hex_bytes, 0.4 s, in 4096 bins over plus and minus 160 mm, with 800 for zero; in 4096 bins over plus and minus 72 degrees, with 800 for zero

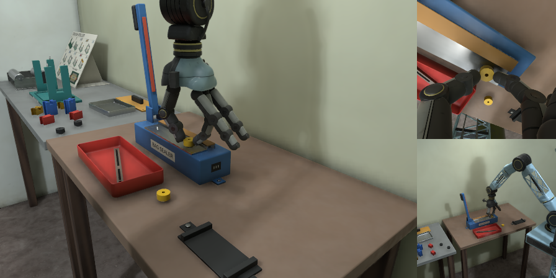R -43 259 697, 0 100 0, 90 0 -43, 20, tips 0 -22 175, 30 122 160, 0 21 177, -30 122 160. Camera 355, 0 36 93, 100 -1 0

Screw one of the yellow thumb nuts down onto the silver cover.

80A7FA8058037FCAADFFF80082B7F48007978508007DA7F2800790855
